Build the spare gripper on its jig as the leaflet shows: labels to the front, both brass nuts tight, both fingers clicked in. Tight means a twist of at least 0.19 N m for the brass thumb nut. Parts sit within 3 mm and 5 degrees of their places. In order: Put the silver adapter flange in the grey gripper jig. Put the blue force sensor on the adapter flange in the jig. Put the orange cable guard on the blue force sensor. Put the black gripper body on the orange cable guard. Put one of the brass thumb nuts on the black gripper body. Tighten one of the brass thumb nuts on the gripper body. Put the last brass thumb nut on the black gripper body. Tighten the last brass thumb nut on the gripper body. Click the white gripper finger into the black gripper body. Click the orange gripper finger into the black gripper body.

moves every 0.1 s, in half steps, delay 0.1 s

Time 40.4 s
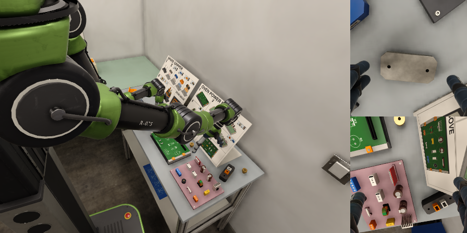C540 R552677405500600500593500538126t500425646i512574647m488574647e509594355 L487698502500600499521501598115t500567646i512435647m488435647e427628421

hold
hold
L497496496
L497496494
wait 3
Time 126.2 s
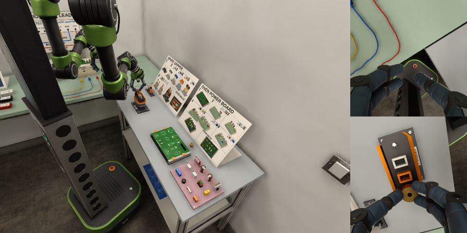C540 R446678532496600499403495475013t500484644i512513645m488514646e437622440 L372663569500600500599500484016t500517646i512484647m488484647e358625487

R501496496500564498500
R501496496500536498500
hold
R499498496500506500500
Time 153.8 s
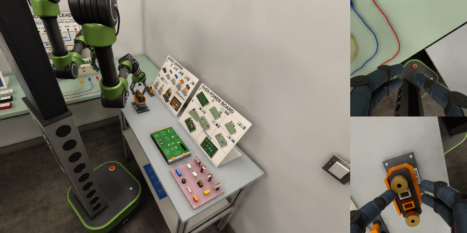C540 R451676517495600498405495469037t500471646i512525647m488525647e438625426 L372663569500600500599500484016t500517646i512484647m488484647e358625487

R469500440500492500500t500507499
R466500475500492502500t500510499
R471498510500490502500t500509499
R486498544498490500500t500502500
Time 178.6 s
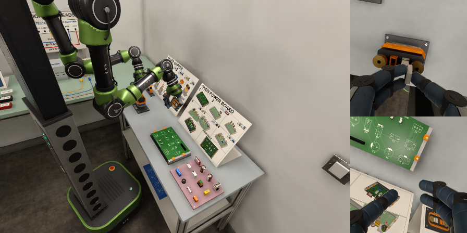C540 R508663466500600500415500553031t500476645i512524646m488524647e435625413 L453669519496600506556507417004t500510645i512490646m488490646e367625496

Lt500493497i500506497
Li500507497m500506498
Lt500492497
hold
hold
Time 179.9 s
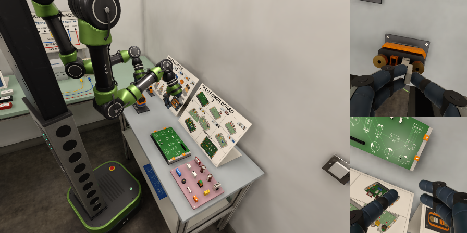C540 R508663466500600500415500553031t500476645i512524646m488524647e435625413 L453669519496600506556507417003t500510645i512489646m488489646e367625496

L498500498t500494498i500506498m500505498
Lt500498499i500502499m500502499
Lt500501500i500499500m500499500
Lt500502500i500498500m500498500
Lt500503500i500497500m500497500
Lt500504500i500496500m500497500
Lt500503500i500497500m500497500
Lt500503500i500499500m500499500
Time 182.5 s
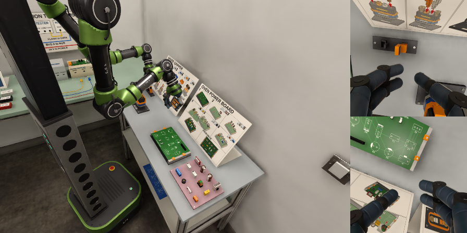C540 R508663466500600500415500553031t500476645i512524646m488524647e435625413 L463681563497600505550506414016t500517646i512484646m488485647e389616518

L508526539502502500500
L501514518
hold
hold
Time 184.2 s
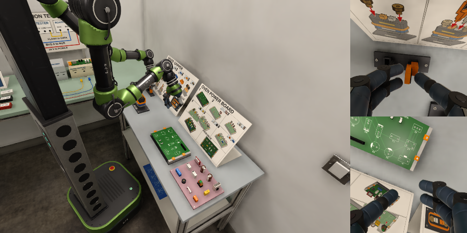C540 R508663466500600500415500553031t500476645i512524646m488524647e435625413 L465693570497600505549506413016t500517646i512484646m488485647e397609527

Lt500495500i500504500
Lt500495500i500505500m500505500
Lt500495500m500505500
Lt500499500i500501500m500501500
Lt500496498i500502499m500503498
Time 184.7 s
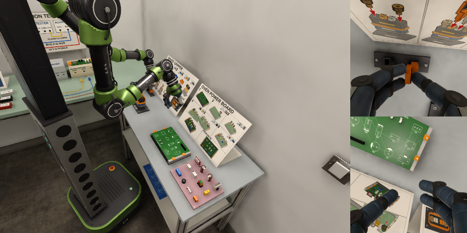C540 R508663466500600500415500553031t500476645i512524646m488524647e435625413 L465693570497600505549506413006t500512646i512488647m488489647e397609527

Lt500493496i500505497m500505497
Lt500491496i500507497m500507497
hold
hold
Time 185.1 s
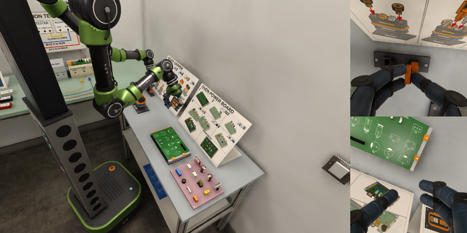C540 R508663466500600500415500553031t500476645i512524646m488524647e435625413 L465693570497600505549506413004t500511645i512489646m488490647e397609527

L498494498
L498490498
L498484498
L498478498
L500468500
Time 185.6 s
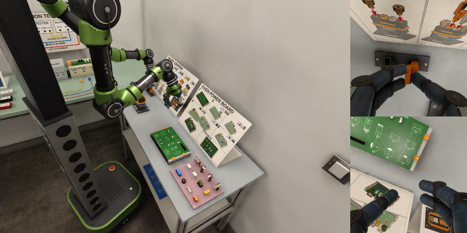C540 R508663466500600500415500553031t500476645i512524646m488524647e435625413 L465692570497600505549506413004t500511645i512489646m488490647e397609527

L497458494
L489440477
L477424453
L467414426
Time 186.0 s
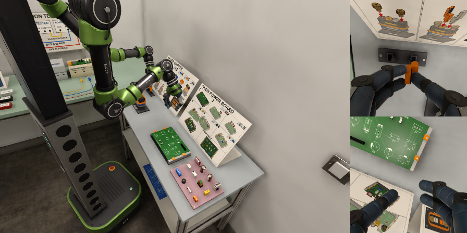C540 R508663466500600500415500553031t500476645i512524646m488524647e435625413 L465685568497600505549506413004t500511645i512489646m488490647e394611525

L456414405
L453416394
L450418390
L450418388
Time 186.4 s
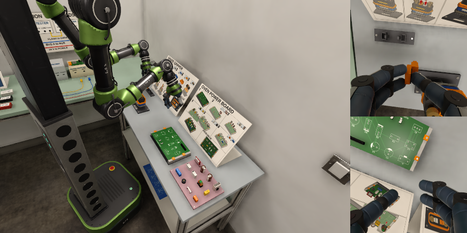C540 R507663466500600500415500553031t500476645i512524646m488524647e435625413 L458671554497600506549506413004t500511645i512489646m488490647e385618514

L450422388
L452432392
L456450401
L465480426
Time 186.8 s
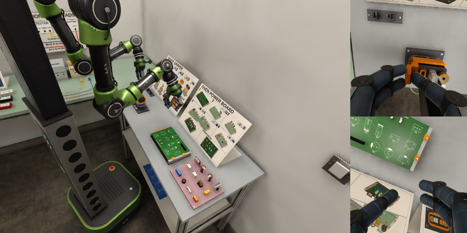C540 R508663466500600500415500553031t500476645i512524646m488524647e435625413 L451659536497600506549507413004t500511645i512489646m488490647e375623503

L477508453
L489530477
L495538491
L497536496
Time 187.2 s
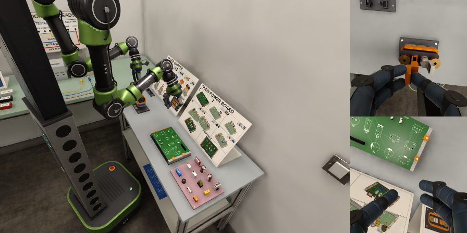C540 R508663466500600500415500553031t500476645i512524646m488524647e435625413 L448660528497600506549506413004t500511645i512489646m488490647e369624498

L498526498
L498516498
hold
hold
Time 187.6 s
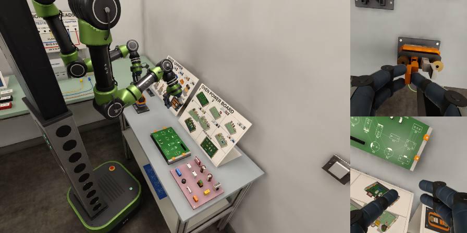C540 R508663466500600500415500553031t500476645i512524646m488524647e435625413 L447664528497600505549506413004t500511645i512489646m488490647e368624498

hold
L500502500
L500504502498500502500
L500508502
L498508502
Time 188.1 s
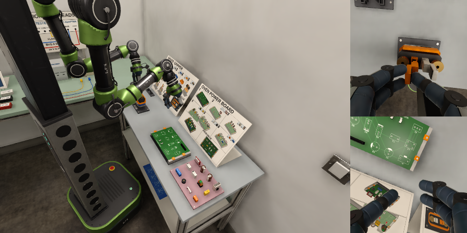C540 R508663466500600500415500553031t500476645i512524646m488524647e435625413 L448665528496600505549506413004t500511645i512489646m488490647e368624498

L498510500
L498510500
L498508498
L498506498
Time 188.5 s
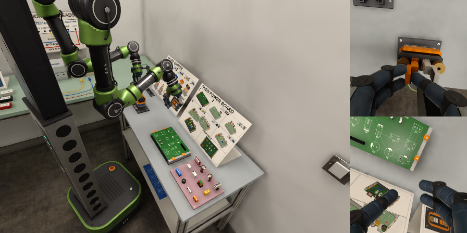C540 R508663466500600500415500553031t500476645i512524646m488524647e435625413 L448666529496600504549506413004t500511645i512489646m488490647e368624498

hold
hold
hold
L498500498
L498502498
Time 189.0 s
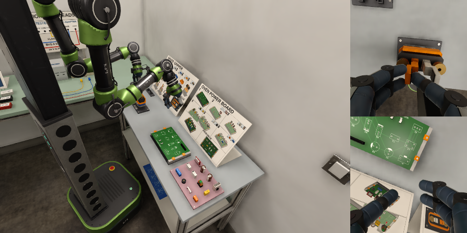C540 R508663466500600500415500553031t500476645i512524646m488524647e435625413 L448667529496600505549506413004t500511645i512489646m488490647e368624498

L498506498
L498510498
L498512498
L498512500
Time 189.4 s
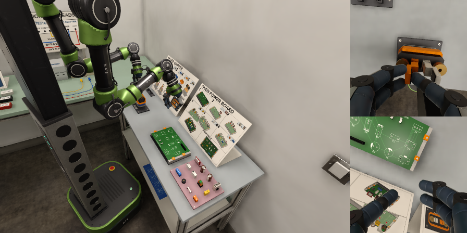C540 R508663466500600500415500553031t500476645i512524646m488524647e435625413 L448669528496600504549506413004t500511645i512489646m488490647e368624498

L500508500
L500506500
hold
Lm500508497
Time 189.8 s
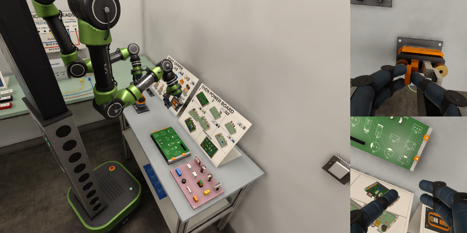C540 R507663466500600500415500553031t500476645i512524646m488524647e435625413 L448670528496600504549506413004t500511645i512489646m488490647e368624498

hold
hold
L500502500
L500498500
L500496500
L500494500
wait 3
L500498498t500494498i500505498m500506498
Lt500498499i500502499m500502499
Lt500501500i500499500m500499500
Lt500502500i500498500m500498500
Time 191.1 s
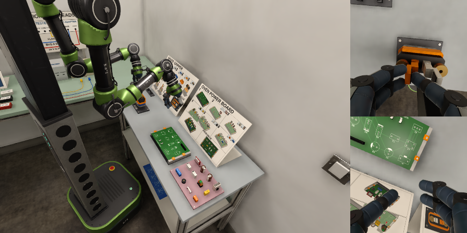C540 R508663466500600500415500553031t500476645i512524646m488524647e435625413 L448669528496600504549506413005t500511645i512489646m488489647e368624498

Lt500503500i500497500m500497500
L498500500t500503500i500497500m500497500
Li500498500
Lt500502500
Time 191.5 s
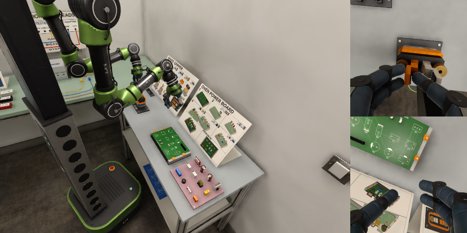C540 R508663466500600500415500553031t500476645i512524646m488524647e435625413 L448669528496600505549506413011t500514646i512486646m488486647e368624498

hold
Lt500501500
Li500499500
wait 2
L498490498
L498478498t500504500i500496500m500496500
L493458495t500512500i500488500m500487500
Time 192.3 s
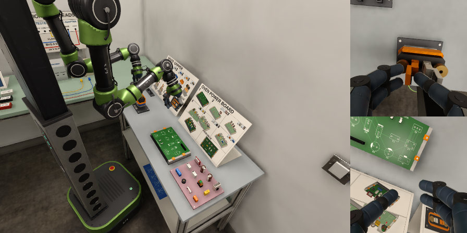C540 R508663466500600500415500553031t500476645i512524646m488524647e435625413 L448669529496600504549506413014t500516646i512484646m488485647e368624498

L483442492t500517500i500483500m500482500
L453432480502500498500
L423432471503500495500
L402436462503500493500
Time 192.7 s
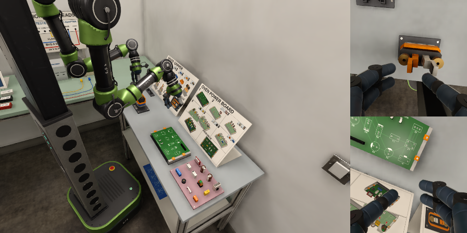C540 R508663466500600500415500553031t500476645i512524646m488524647e435625413 L445661528496600505549506413043t500531646i512470647m488470647e366625497

L395444458503500492500
L410456464
L434468473501500496500
L464480485
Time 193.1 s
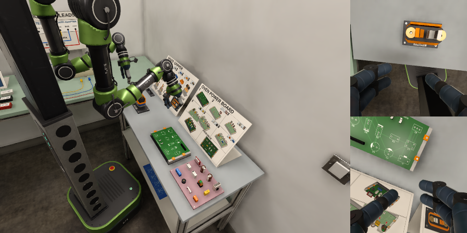C540 R507663466500600500415500553031t500476645i512524646m488524647e435625413 L430652521501600507549505413050t500534646i512467646m488467647e353625489

L483490492
hold
hold
hold
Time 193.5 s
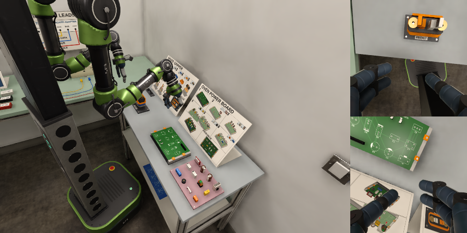C540 R508663466500600500415500553031t500476645i512524646m488524647e435625413 L426650520502600507549505413050t500534646i512467646m488467647e349625486

hold
hold
hold
hold
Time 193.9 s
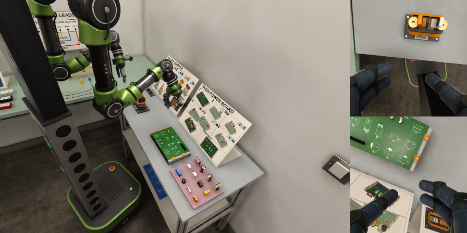C540 R507663466500600500415500553031t500476645i512524646m488524647e435625413 L425649520501600507549505413050t500534646i512467646m488467647e349625486

hold
hold
hold
hold
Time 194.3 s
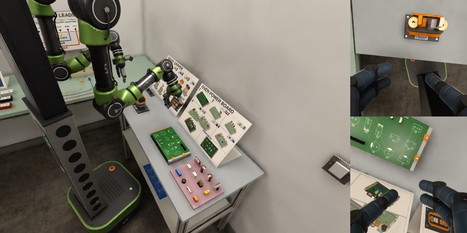C540 R508663466500600500415500553031t500476645i512524646m488524647e435625413 L426650520501600507549505413050t500534646i512467646m488467647e349625486

hold
hold
hold
hold
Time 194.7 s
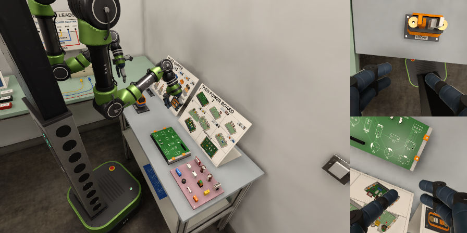C540 R508663466500600500415500553031t500476645i512524646m488524647e435625413 L425649520501600507549505413050t500534646i512467646m488467647e349625486

done
